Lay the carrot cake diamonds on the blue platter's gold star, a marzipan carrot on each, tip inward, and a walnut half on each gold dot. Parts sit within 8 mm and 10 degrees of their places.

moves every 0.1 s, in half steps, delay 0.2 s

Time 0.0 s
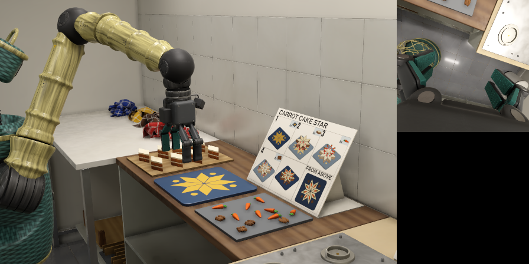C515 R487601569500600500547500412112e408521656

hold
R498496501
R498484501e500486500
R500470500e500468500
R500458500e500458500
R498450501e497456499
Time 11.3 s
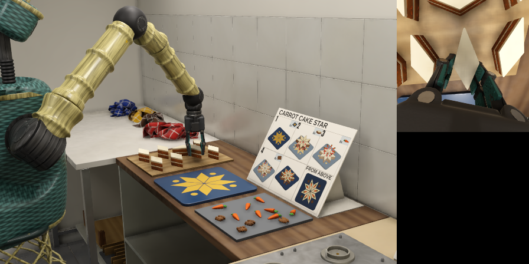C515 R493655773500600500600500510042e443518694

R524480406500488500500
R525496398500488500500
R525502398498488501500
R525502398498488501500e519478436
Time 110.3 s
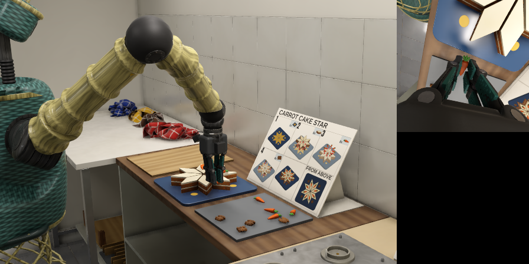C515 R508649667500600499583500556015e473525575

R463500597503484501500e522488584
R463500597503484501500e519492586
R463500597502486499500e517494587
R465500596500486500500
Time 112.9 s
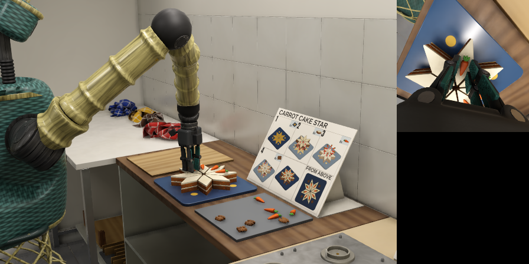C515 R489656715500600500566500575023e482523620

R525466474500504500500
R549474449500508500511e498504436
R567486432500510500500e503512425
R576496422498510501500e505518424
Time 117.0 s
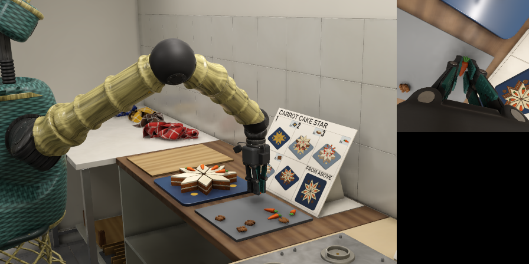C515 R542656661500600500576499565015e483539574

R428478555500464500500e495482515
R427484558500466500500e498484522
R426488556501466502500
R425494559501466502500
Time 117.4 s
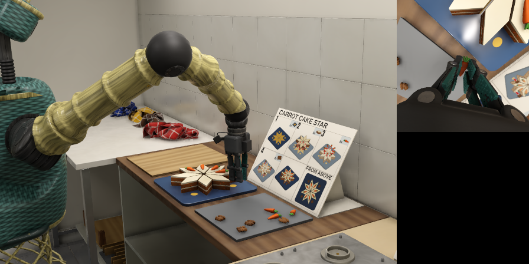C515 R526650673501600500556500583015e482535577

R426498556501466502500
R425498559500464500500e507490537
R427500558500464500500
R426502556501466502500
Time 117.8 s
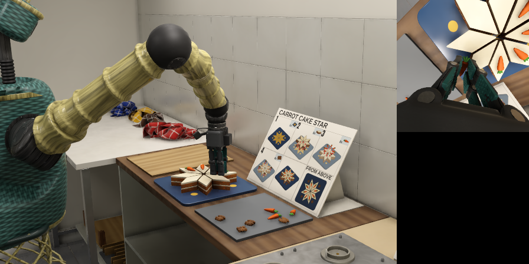C515 R510649685501600500533500594015e482531585

R428500555501466502500
R433498552501468502500e507494544
R441500545501474502500e507498540
R457502534501480502500e505500529
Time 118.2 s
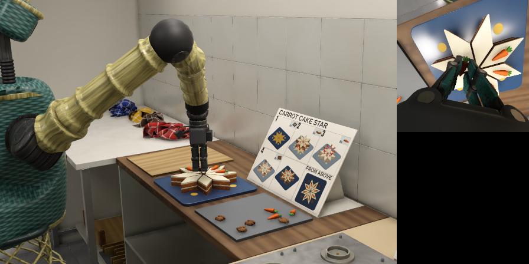C515 R494649697501600500506500600015e483529596

R472500520500486500500e504500519
R485498511
R495500503501498502500
hold
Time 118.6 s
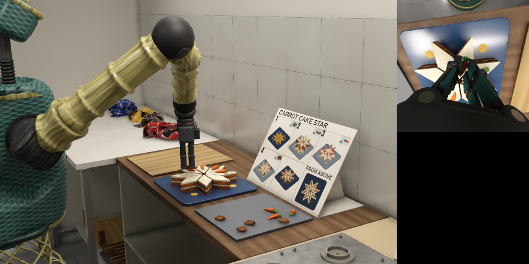C515 R485649703501600500493501600015e484528601

hold
R501514502
R499528503
R501532502
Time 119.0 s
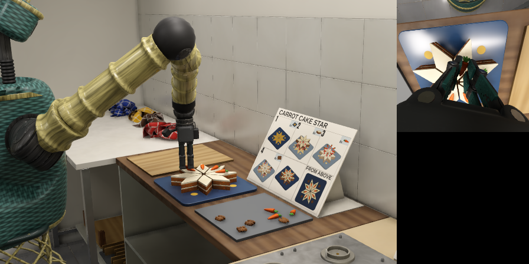C515 R485650704500600500493500600015e485529601

R500524500500500500508
R497512499
hold
hold
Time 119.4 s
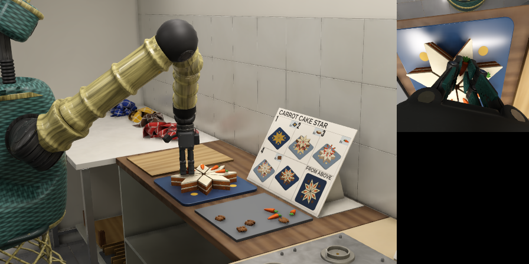C515 R485656704500600500493500600023e486531604

hold
hold
R500484500
R505470497500502500500
R526468474500510500500
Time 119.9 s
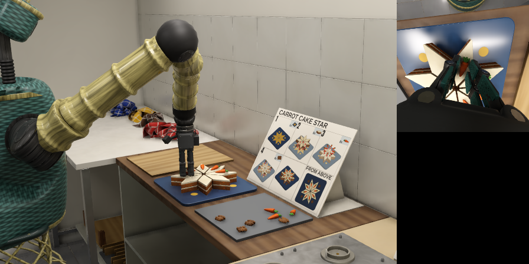C515 R485655704500600500493500600023e486530603

R550474446499516498511e489504433
R567484427500522500500e490516418
R576494422500524500500e490520418
R577498422500524500500e489522424
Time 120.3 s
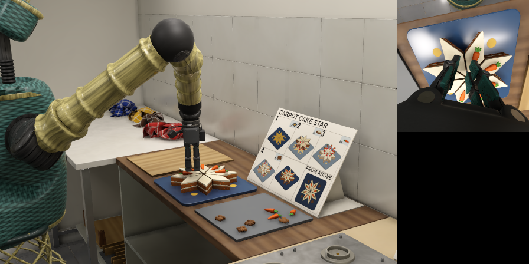C515 R495649694500600500504500600034e483531590

R576500422499524498500e487520429
R576500420499524498500e487522433
R578500419497524499500e488522438
R578500419497524499500
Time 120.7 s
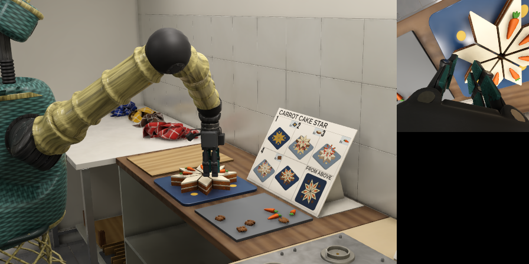C515 R512649677500600501522499598034e481536574

R576504420499522498500
R577508422499524498500e489526453
R577512422499524498500e493530460
R577520422497524499500e497530467
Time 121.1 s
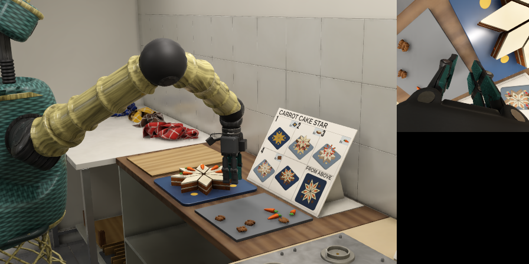C515 R529650659500600501539499592034e478542562

R574524423497524499500
R566526430499522498500
R559526439499520498500
R545520454499514498500
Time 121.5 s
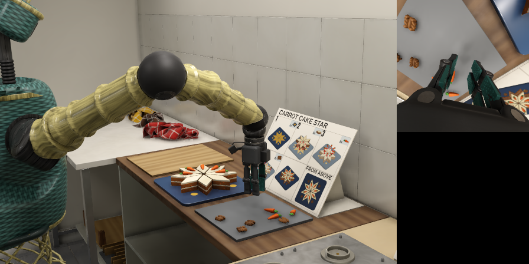C515 R545655642500600500555500584034e478548555

R530514472499508498500e505516493
R515506487499504498500
hold
R498498501
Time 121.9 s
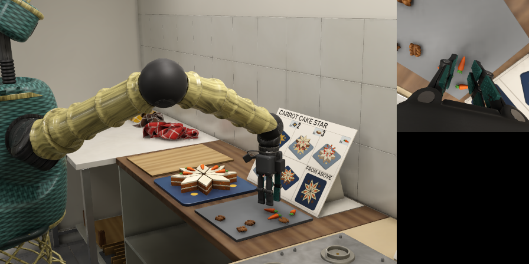C515 R553658635500600500561500579034e479551553

hold
hold
hold
R497516502500500500494
R497532502
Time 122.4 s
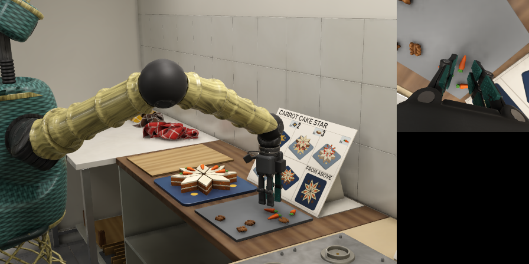C515 R553658635500600500561500579034e479551553

R498534501
R498524501
R498512501
R498502501
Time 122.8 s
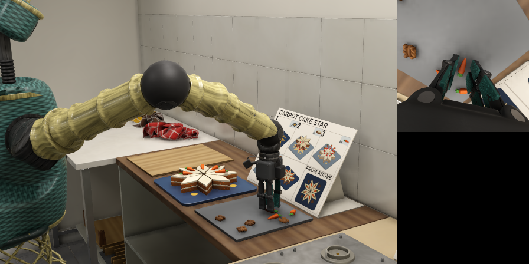C515 R553664635500600500561500579028e481553555

hold
R498500501500500500485
hold
hold
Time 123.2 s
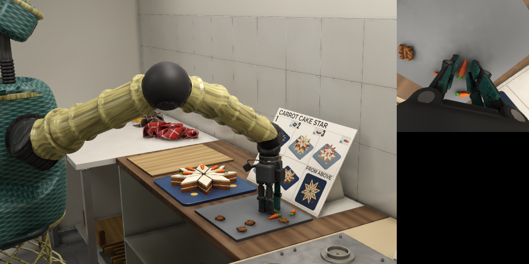C515 R552666635500600500561500579027e481553555

hold
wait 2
R500482500
R498466504500502500500
R486460512500514500500
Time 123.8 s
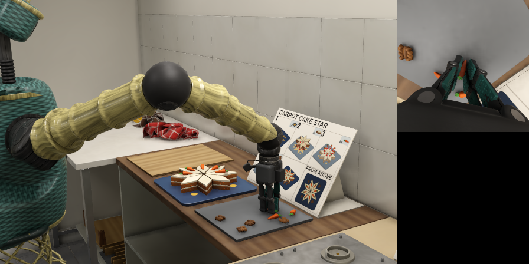C515 R552665635500600500561500579015e480553555

R474460524500526500500e489476504
R464464534500532500500e490472510
R458470540498534501500e492466518
R454476545498536501500
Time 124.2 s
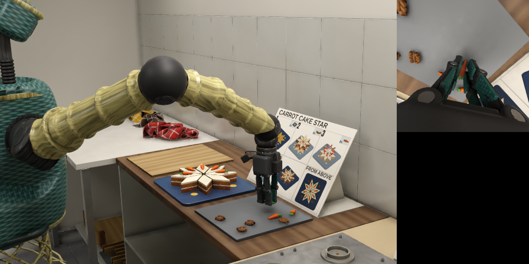C515 R549657638500600500571499571015e478547555

R453478547500536500500
R453480547500536500500
R452484546501534502500e495466528
R452488546501534502500e495470528
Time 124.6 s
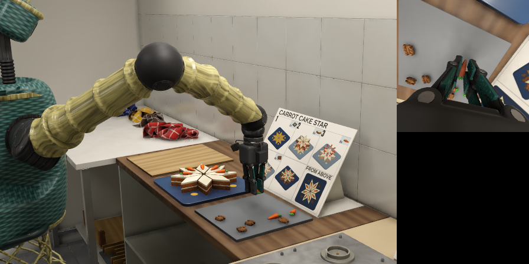C515 R539652648501600500587500549015e476538562

R452490546500536500500e494466533
R451492547500536500500
R450494549501536502500
R452498548501536502500
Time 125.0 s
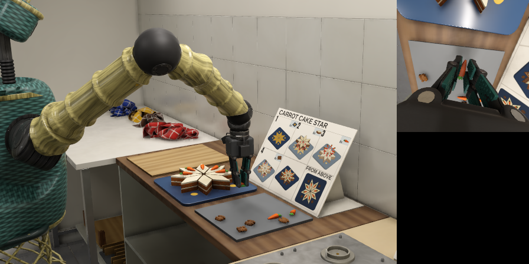C515 R528650658500600499597500524015e475530569

R452500546500534500500
R452498546502534499500e493466545
R451498547502536499500e493468548
R451500547501536502500e491468553
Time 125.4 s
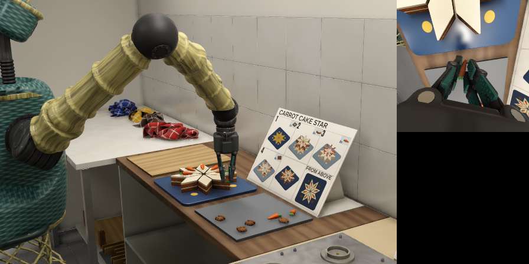C515 R518649668500600499600500497015e473522581

R452500548501536502500e490468559
R452498548500534500500e486466561
R451498547500534500500
R451498547501536502500
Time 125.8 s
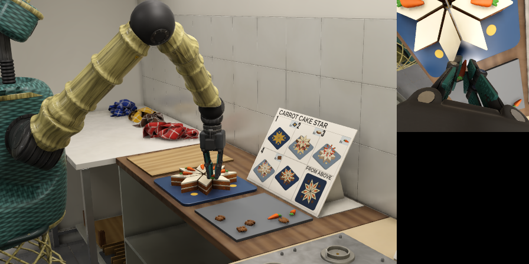C515 R507649678500600500595500470015e471514594

R452500546501536502500
R457500543500532500500
R462500538500528500500e484478548
R471500526502520499500e490488531
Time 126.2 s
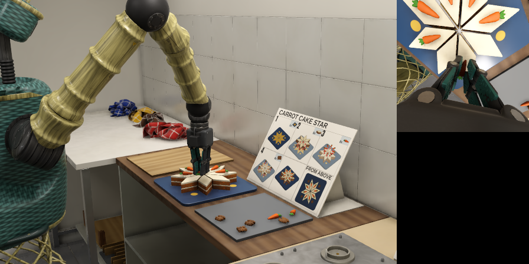C515 R496650688500600499584500446015e466507609

R482500517503514501500e491490521
R492498509e495496512
hold
R498500501
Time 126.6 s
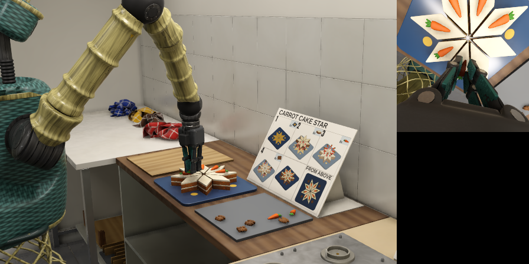C515 R491650693500600500575500434015e463504615

hold
R500502500
R500514500
R499528498
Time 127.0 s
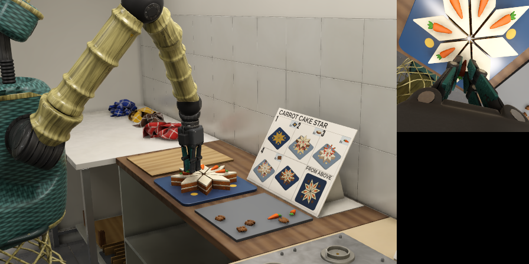C515 R491650693500600500576500434015e464504615

R499530498
R497524499500500500508
R497512499
hold
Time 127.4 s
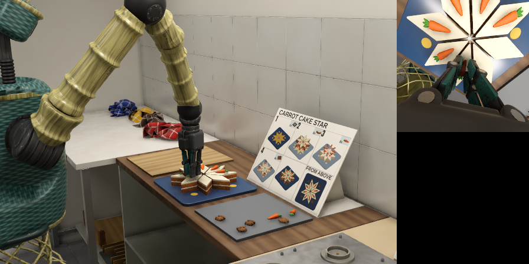C515 R491655693500600500575500434015e466506619

hold
hold
hold
R498484501
R503470498e492494474
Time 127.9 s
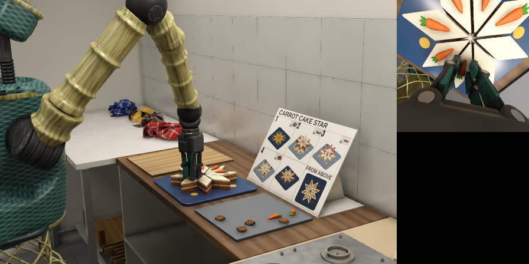C515 R490656693500600500575500434023e466506619

R527468478500498500500e500502452
R553476456500494500511e508514433
R573486442500492500500e516524427
R581494436498492501500e518530427
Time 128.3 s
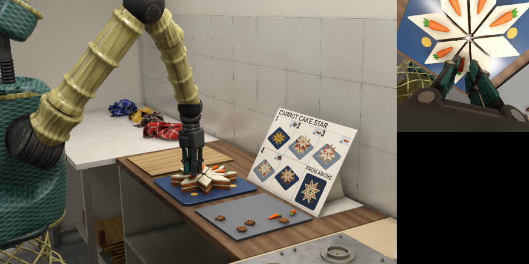C515 R494650690500600500576500435023e466507609

R582498435497494499500e520532434
R581500436499494498500
R582500435499492498500
R582500435499492498500
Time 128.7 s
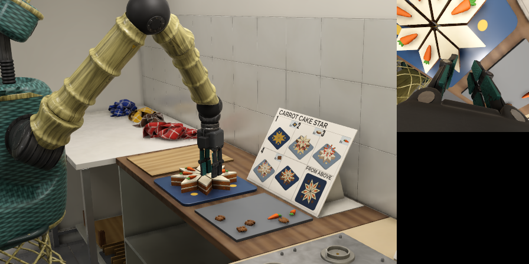C515 R512649676500600500580500440034e470514593

R582500435499492498500e515536445
R581500436499492498500e516540447
R582502435499492498500e515538457
R582506435500494500500e516538463
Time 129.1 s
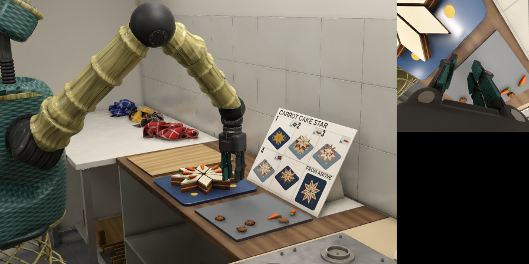C515 R530649662500600500583500445034e473522581

R581510436500494500500e518540467
R581514436499492498500e519542473
R581518436499492498500e522544478
R577524440499492498500e522544483
